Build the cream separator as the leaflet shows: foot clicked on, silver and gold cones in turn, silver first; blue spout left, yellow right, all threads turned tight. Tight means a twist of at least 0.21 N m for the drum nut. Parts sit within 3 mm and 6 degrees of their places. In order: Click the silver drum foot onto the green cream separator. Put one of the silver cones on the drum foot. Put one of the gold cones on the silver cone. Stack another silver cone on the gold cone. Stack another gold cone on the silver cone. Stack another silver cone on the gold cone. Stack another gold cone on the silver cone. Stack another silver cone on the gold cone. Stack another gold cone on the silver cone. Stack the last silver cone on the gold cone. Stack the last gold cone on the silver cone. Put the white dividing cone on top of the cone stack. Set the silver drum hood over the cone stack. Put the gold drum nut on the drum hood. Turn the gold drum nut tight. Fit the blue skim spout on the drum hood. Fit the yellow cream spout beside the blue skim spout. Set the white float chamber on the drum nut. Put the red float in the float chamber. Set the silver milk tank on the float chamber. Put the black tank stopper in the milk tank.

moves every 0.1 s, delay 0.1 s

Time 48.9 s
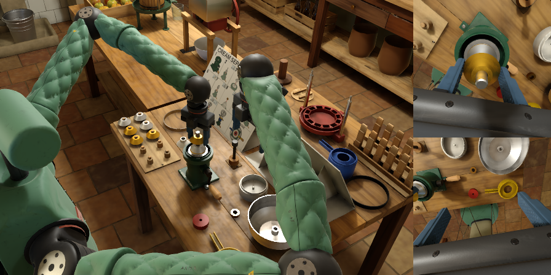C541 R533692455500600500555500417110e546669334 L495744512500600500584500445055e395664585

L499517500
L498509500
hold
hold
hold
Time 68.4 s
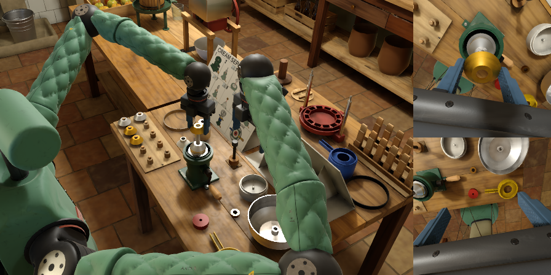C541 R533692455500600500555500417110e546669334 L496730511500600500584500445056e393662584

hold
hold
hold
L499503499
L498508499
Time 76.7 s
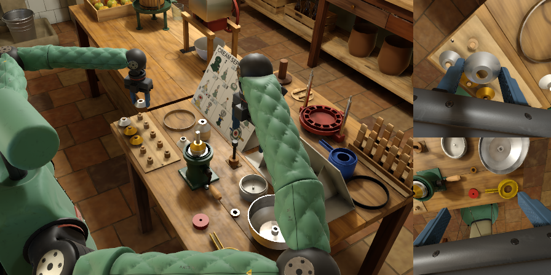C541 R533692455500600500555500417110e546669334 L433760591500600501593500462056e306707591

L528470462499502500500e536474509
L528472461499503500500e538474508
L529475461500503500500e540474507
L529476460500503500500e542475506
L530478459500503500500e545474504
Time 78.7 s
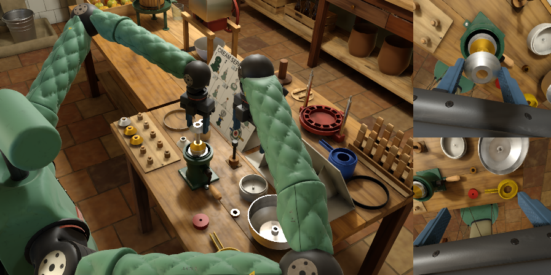C541 R533692455500600500555500417110e546669334 L495729511500600500584500445056e392661584

hold
hold
hold
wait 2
L498499501
hold
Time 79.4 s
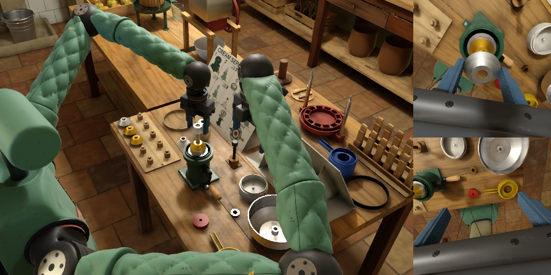C541 R533692455500600500555500417110e546669334 L495730511500600500584500445056e393661584

hold
hold
L499503500
L499508501
L499514501
L499518500
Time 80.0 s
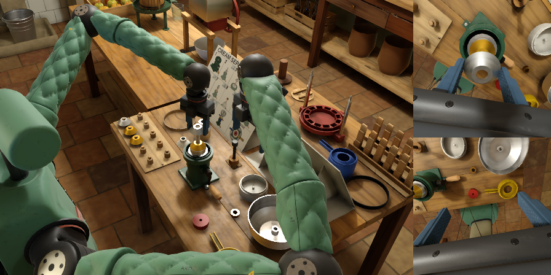C541 R533692455500600500555500417110e546669334 L495732512500600500584500445056e393662584

L499521500
L499523500e508511502
L499522500
L498520499
L498514499
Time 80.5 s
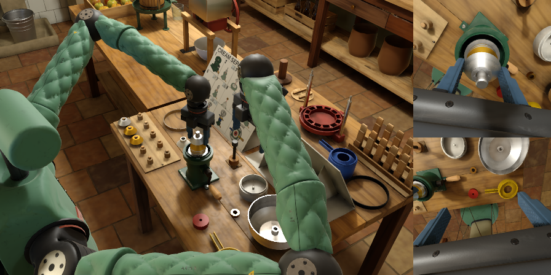C541 R533692455500600500555500417110e546669334 L495744512500600500584500445056e395667586

L499508500
hold
hold
hold
L499499500500500500510
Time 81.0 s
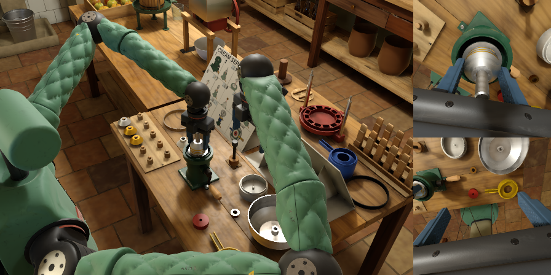C541 R533692455500600500555500417110e546669334 L495748512500600500584500445056e396669586

hold
hold
hold
L498498500
L498491500
L499483500
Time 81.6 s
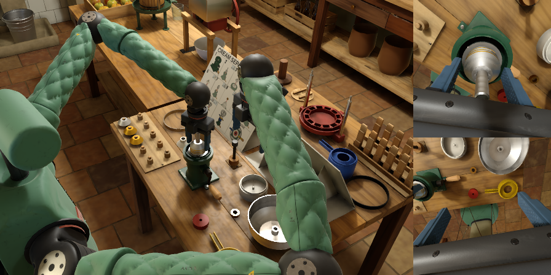C541 R533692455500600500555500417110e546669334 L495748512500600500584500445066e396669586

L499476502e499492497
L499475506
L499482519500499500500
L499493533500498500500
L496501545500498500500e479513511
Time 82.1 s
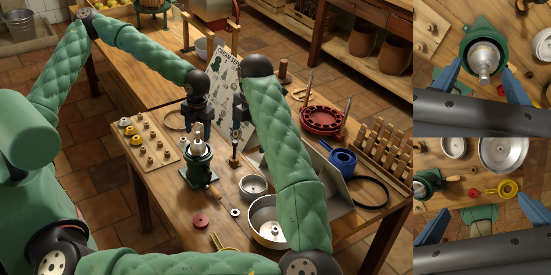C541 R533692455500600500555500417110e546669334 L495738516500600500584500446066e391666586

L492507551500498500500e475515512
L486511552500497500500e471518513
L482513549500496500500e470520513
L477515545501496500500e468520512
L473518541501497500503e468520510
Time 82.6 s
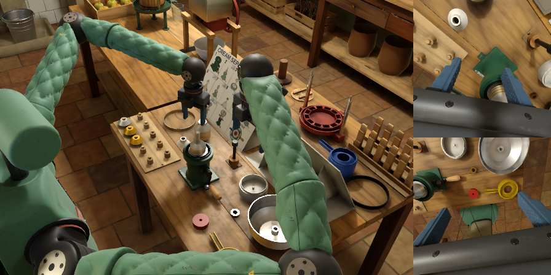C541 R533692455500600500555500417110e546669334 L490743542500600499587500450066e375674593

L467520536500497500500e464521509
L463520530500496500500e460521508
L458521523501496500500e459522506
L455521517501497500500e458523504
L452521511500497500500e455524502
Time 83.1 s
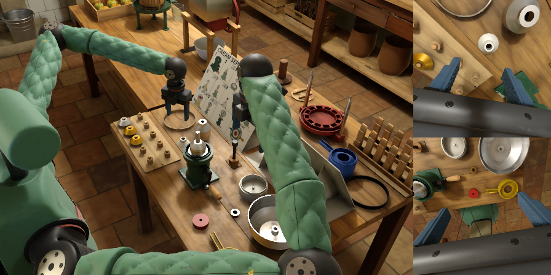C541 R533692455500600500555500417110e546669334 L471754561500600500590500456069e351685597

L452519505500497500500e457522499
L451519499500497501500e457522497
L450518494500497501500e456524495
L451516490500497500500e458524492
L455515488501497500500
